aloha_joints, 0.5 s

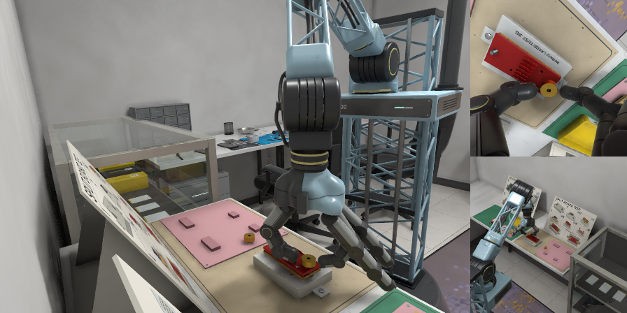R joints -1 57 23 87 -30 41 -77, 783 215 43, 1 0 -100, -41 91 0, 32, tips 0 -29 157, 30 124 157, 0 27 160, -30 122 159. Torso joints 567. Camera 1173 480 357, -64 -73 -24, -74 67 -6
[-0.025, 1.000, 0.403, 1.520, -0.528, 0.722, -1.337, 0.21, 0.000, -0.029, 0.157, 0.030, 0.124, 0.157, 0.000, 0.027, 0.160, -0.030, 0.122, 0.159, 0.567]

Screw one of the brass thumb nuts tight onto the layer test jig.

[0.102, 1.062, 0.608, 1.521, -0.764, 0.798, -2.145, 0.16, 0.000, -0.024, 0.157, 0.030, 0.125, 0.157, 0.000, 0.023, 0.160, -0.030, 0.125, 0.157, 0.567]
